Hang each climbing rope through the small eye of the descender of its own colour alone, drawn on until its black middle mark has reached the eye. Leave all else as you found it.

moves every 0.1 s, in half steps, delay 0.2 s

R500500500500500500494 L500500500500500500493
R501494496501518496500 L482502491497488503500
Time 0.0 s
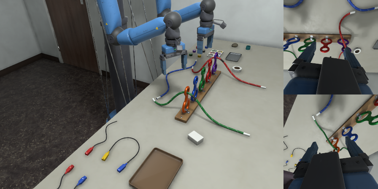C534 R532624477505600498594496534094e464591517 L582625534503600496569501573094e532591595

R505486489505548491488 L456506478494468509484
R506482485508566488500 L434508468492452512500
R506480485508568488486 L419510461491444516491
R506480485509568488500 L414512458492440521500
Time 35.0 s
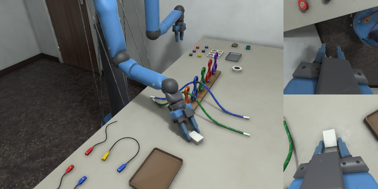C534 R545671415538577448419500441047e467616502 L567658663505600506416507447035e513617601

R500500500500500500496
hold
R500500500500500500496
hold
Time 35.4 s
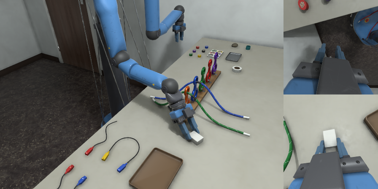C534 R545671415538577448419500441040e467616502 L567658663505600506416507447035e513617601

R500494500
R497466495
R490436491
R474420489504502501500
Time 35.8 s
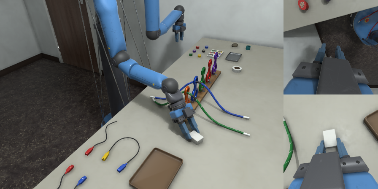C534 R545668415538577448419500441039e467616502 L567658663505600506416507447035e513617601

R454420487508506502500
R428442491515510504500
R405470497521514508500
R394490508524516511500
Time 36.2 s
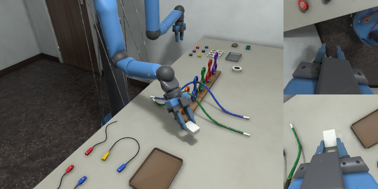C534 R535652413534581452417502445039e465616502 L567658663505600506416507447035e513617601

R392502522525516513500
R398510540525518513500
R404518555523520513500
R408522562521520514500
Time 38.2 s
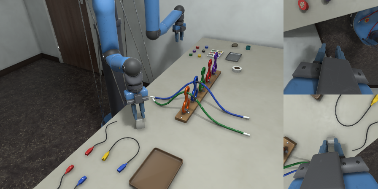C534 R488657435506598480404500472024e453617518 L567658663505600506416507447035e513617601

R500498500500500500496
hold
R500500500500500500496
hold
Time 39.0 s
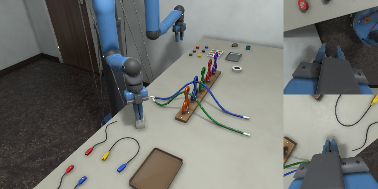C534 R488657435506598480404500472007e454617518 L567658663505600506416507447035e513617601

R500500500500500500540
R500498500500500500540
R500498500500500500540
R500500500500500500540
R500500500500500500540
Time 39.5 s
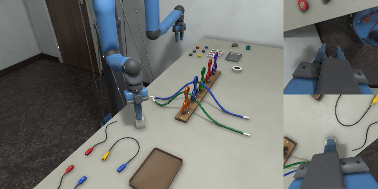C534 R488657435506598480404500472014e454617518 L567658663505600506416507447035e513617601

R500500500500500500532
hold
hold
R499502502506502502500
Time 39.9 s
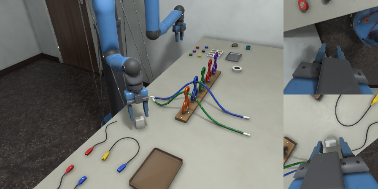C534 R488657435506598480404500472060e454617518 L567658663505600506416507447035e513617601

R498506506517504505500
R498510508525504507500
R498512508527506507500
R498514506525506507500
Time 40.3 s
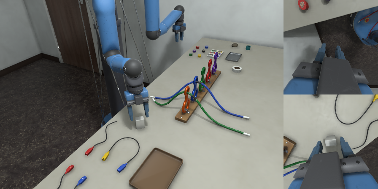C534 R488659436502600491403500474060e456617513 L567658663505600506416507447035e513617601

R498520506519502505500
R498524506515500504460
R499526504514500502460
R499520502510500501460
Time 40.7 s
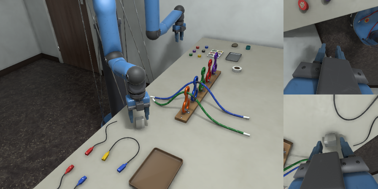C534 R488663437498600507403500477060e459617506 L567658663505600506416507447035e513617601

hold
R500502500500500500460
R500500500500500500460
hold
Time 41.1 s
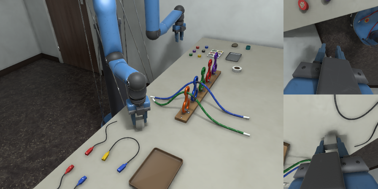C534 R488666437497599512403500477039e459617504 L567658663505600506416507447035e513617601

R500500500
hold
R500498500
R501484498494500498500
R501466496488500499500
R502456494478500496500
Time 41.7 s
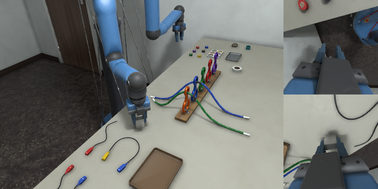C534 R488665437498599512403500477039e459617504 L567658663505600506416507447035e513617601

R502456494471500492500
R501472496479500494500
hold
hold
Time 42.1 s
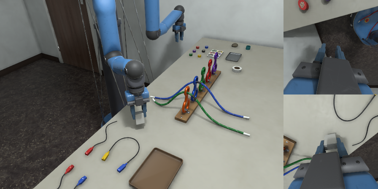C534 R488656436502600493403500477039e456617511 L567658663505600506416507447035e513617601

R501500498
hold
hold
B498500500
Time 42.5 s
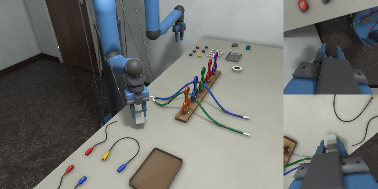C534 R488656436502600493403500477039e456617511 L567658663505600506416507447035e513617601

B490500500
B479500500
B468500500
B458500500
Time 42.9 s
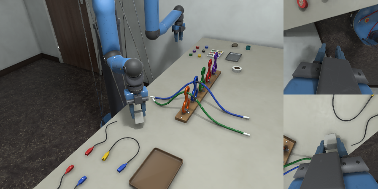C534 R485656438501600493403499477039e453617514 L564658665504600506416507447035e510617603

B449500500
B443500500
B439500500
B437500500
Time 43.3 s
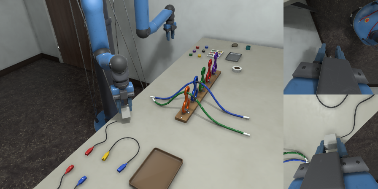C534 R466656451502600493403500477039e434617526 L545658678504600506416507447035e491617616

B437500500
B440500500
B445500500
B451500500
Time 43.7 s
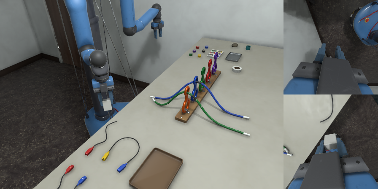C534 R443656466502600493403500477039e411617541 L522658693505600505416507447035e468617631

B459500500
B470500500
B481500500
B492500500
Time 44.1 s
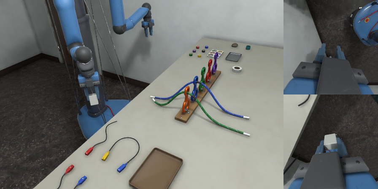C534 R427656477502600493403500477039e396617552 L506658704505600505416507447035e453617641

hold
hold
hold
hold
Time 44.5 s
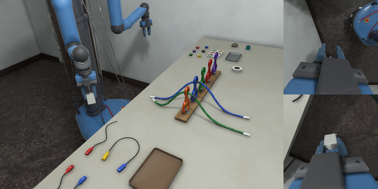C534 R426656478502600493403500477039e394617553 L505658704504600506416507447035e451617643

hold
hold
R500504500 L500504500
R502510499e500510500 L502510499e500510500
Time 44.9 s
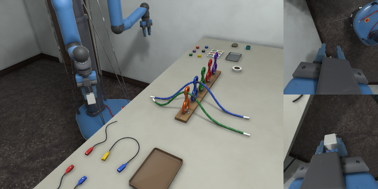C534 R426656478502600493403500477039e394617553 L505658705505600505416507447035e451617643

R501516498e501518498 L501516498e500518500
R500520500e501524498 L500520500e500524500
R499526502e500528500 L499526502e500528500
R499532502e500534500 L499532502e500534500
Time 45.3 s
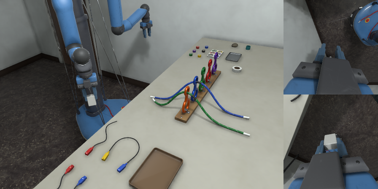C534 R426659478502600493403500477039e394621553 L505662704505600506416507447035e451621642

R500538500e500538500 L500538500e500538500
R501544498e500540500 L500544500e498540499
R500550500e499540502 L500550500e499540498
R500546500e499540502 L500546500e499540498
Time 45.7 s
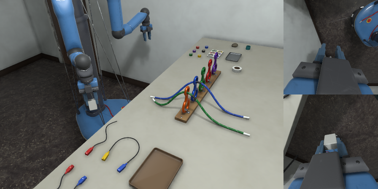C534 R426668478502600493403500477039e394629553 L505671705505600506416507447035e451629642

R500542500e500540500 L500542500e498540499
R500538500e500540500 L500538500e500540500
R500538500e500540500 L500538500e500540500
R500538500e500540500 L500538500e500540500
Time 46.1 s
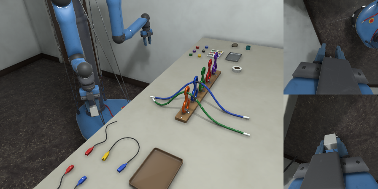C534 R426678478502600493403500477039e394638553 L505681705505600506416507447035e451638642

R500540500e500540500 L500540500e500540500
R500538500e500540500 L500538500e500540500
R500538500e500540500 L500538500e500540500
R500536500e500540500 L500538500e500540500
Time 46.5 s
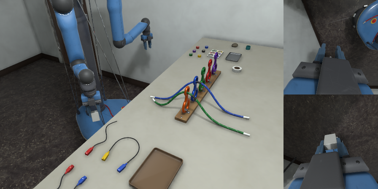C534 R426687478502600493403500477039e394647553 L505690705505600506416507447035e451647642

R500540500e500540500 L500540500e500540500
R500540500e500540500 L500540500e500540500
R500538500e500540500 L500538500e500540500
R500540500e500540500 L500540500e500540500
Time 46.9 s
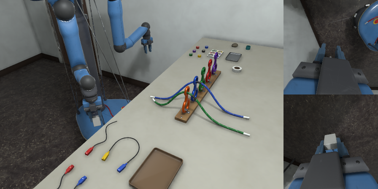C534 R426696478502600493403500477039e394656553 L505699705505600506416507447035e451656642

R500540500e500540500 L500540500e500540500
R500538500e500540500 L500540500e500540500
R500536500e500540500 L500538500e500540500
R500540500e500540500 L500540500e500540500
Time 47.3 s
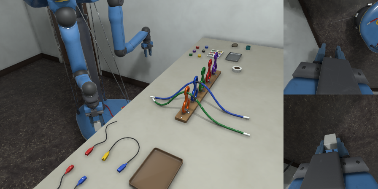C534 R426704478502600493403500477039e394663553 L505707705505600506416507447035e451663642

R498542499e500540500 L500540500e500540500
R498540499e500540500 L500538500e500540500
R500536500e500540500 L500536500e500540500
R500538500e500540500 L500540500e500540500
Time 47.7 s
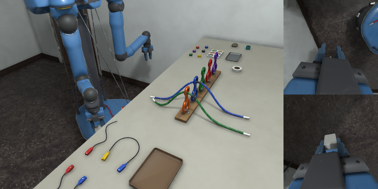C534 R426714478502600493403500477039e394674553 L505717705505600506416507447035e451674642

R500540500e500540500 L500540500e500540500
R500540500e500540500 L500540500e500540500
R500538500e500540500 L499538502e500540500
R500538500e500540500 L499540502e500540500
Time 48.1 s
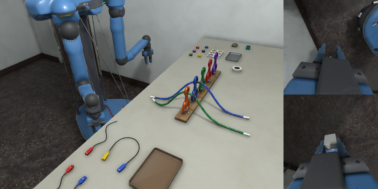C534 R426723478502600493403500477039e394683553 L505726705505600506416507447035e451683642

R500540500e500540500 L500540500e500540500
R500540500e500540500 L500540500e500540500
R499538502e500540500 L500538500e500540500
R499540502e500540500 L500540500e500540500
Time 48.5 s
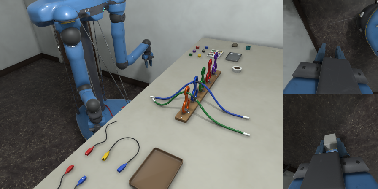C534 R426732478502600493403500477039e394692553 L505735705505600506416507447035e451692642

R500540500e500540500 L500540500e500540500
R500540500e500540500 L500540500e500540500
R500540500e500540500 L500540500e500540500
R500538500e500540500 L500538500e500540500
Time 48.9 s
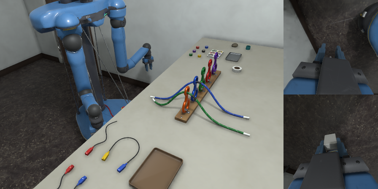C534 R426741478502600493403500477039e394701553 L505744705505600506416507447035e451701642

R500538500e501540498 L500538500e500540500
R500536500e501540498 L500538500e500540500
R500534500e501540498 L500534500e500540500
R500528500e501540496 L500528500e502540501
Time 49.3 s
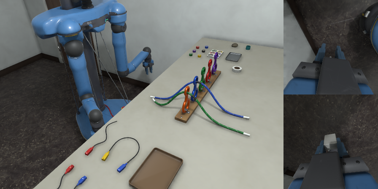C534 R426750478502600493403500477039e394710553 L505753705505600506416507447035e451710642

R500522500e501532498 L500522500e502532501
R500516500e501520498 L500516500e500520500
R500510500e500508500 L500510500e500508500
hold
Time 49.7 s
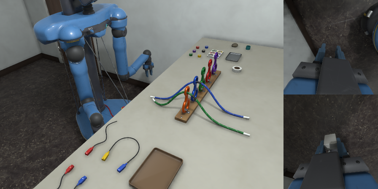C534 R426755478502600493403500477039e394717553 L505758705505600506416507447035e451717643

hold
L502502494500496500500
L517506467500480500500
L533508439499462502500
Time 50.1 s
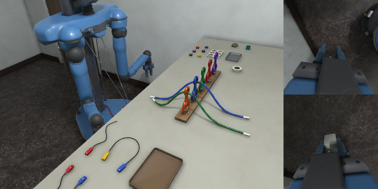C534 R426756478502600493403500477039e394717553 L505758705505600506416507446035e451717643

L542510422501452502500
L544512415502448501500
L547512413502446501500
L547510411500444500500
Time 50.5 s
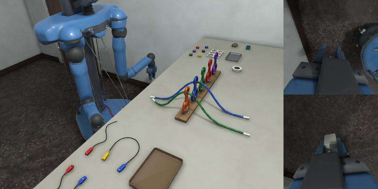C534 R426756478502600493403500477039e394717553 L514760688501600508439507421035e447717641

L544510415500446500500
L538512415502446501500
L526514420502444499500
L510514424504446499497
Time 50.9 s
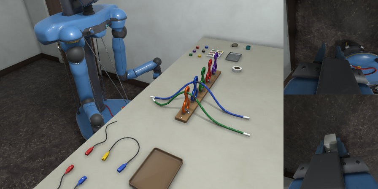C534 R426756478502600493403500477039e394717553 L523763669496599510477509403035e449717644

L495514428504446499500
L479518432504446501500
L461520438506446502500
L445520442508446502500
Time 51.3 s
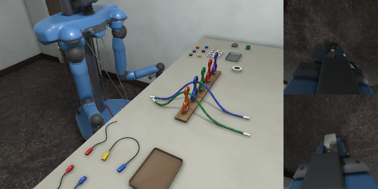C534 R426756478502600493403500477039e394717553 L523766655493599512514513402032e449717644

L429518448510446503500
L416520452510446503500
L409522454510446501500
L407522454512446501500
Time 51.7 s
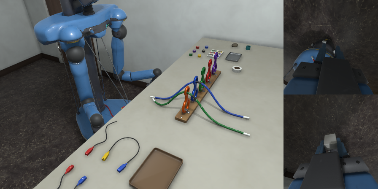C534 R426756478502600493403500477039e394717553 L508771641485598515556521420032e438716648

L406522456514446502500
L409520461514450502500
L412516472512458503500
L418510482510470503500
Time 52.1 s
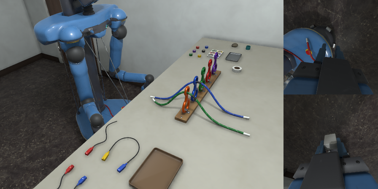C534 R426756478502600493403500477039e394717553 L490775632479596519580528447032e431714654

L423506493507480506500
L427502501504488507500
L430502506504492507500
L438500508502494507500
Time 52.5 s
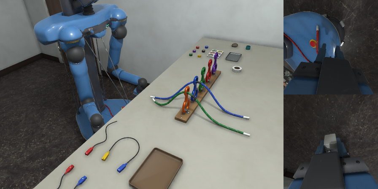C534 R426756478502600493403500477039e394717553 L470777629472594521589534468032e426710667

L464500505
L489500501
hold
L500500500502500501500
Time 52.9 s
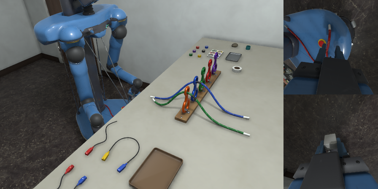C534 R426756478502600493403500477039e394717553 L462777630469593521588536471032e425708673

hold
hold
L492512506504502499500
L484524512507506498500
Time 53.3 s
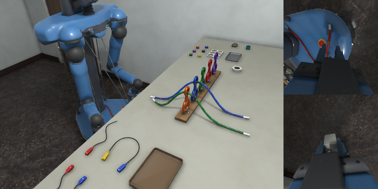C534 R426756478502600493403500477039e394717553 L462777630469592522588537471032e425708673

L482530514507506498500
L484530514506504500475
L489528511
L492524508500500500468
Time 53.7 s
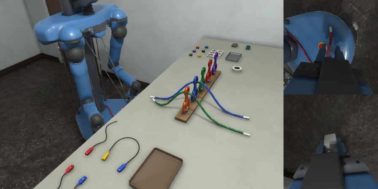C534 R426756478502600493403500477039e394717553 L458783633471591529588537470032e428708677

L495514505
hold
hold
L501496498
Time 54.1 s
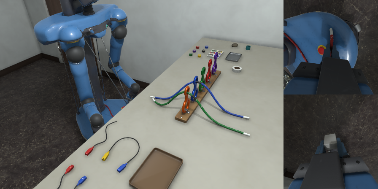C534 R426756478502600493403500477039e394717553 L457787634471591529588538470008e428708677

L510478492
L521462483
L536458481499502498500
L550464485497504495500
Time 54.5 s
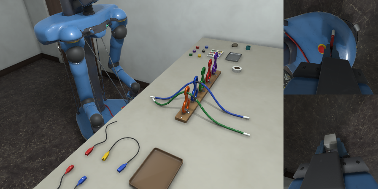C534 R426756478502600493403500477039e394717553 L459782632471591528588537469008e428708676

L565474489495504495500
L580482495494504492500
L587486499492506490500
L585486498491508487500
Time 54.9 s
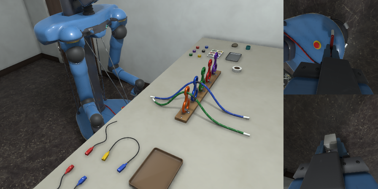C534 R426756478502600493403500477039e394717553 L474776630475594525588532466008e428711666

L575486498491514489500
L565484499490522491500
L558482499489532493500
L554482500489538495500
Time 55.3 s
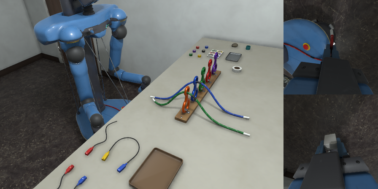C534 R426756478502600493403500477039e394717553 L489773629484597520587524456008e430713659

L551482502489540495500
L549482501489542493500
L552480500490542491500
L552478500490540491500
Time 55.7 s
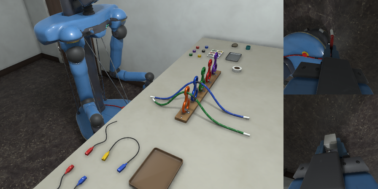C534 R426756478502600493403500477039e394717553 L502769630495599514568514428008e433715654

L551478502492540492500
L551478502494542490500
L551478502494542490500
L551476502494542490500
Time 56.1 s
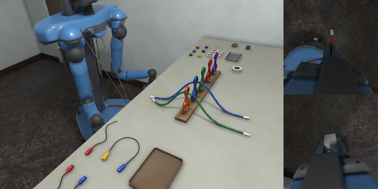C534 R426756478502600493403500477039e394717553 L514764630505600508542505410008e436716650

L551476502497540489500
L551478502499540487500
L552478500499542487500
L548480501499538489500
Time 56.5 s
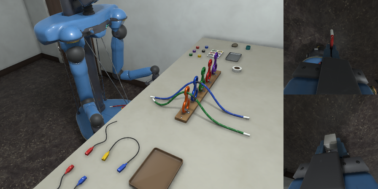C534 R426756478502600493403500477039e394717553 L524759630514599503516501401008e439716648

L529486502500522492500
hold
hold
L500500500
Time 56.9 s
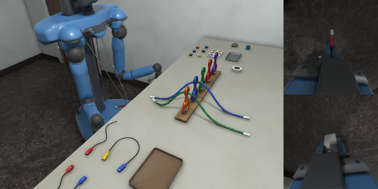C534 R426756478502600493403500477039e394717553 L532756630521598499494500400008e444717647

hold
hold
R500496500 L500496500
R500492500e500492500 L500492500e500494500
R500486500e500484500 L500486500e500484500
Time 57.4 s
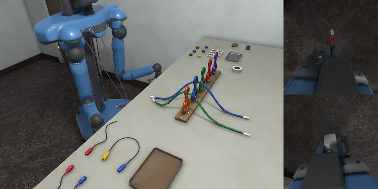C534 R426756478502600493403500477039e394717553 L532756630521598499494500400008e444717647

R500480500e500478500 L498480499e500478500
R500472500e500472500 L498472499e500472500
R500466500e500466500 L500466500e500466500
R500462500e500462500 L500462500e500462500
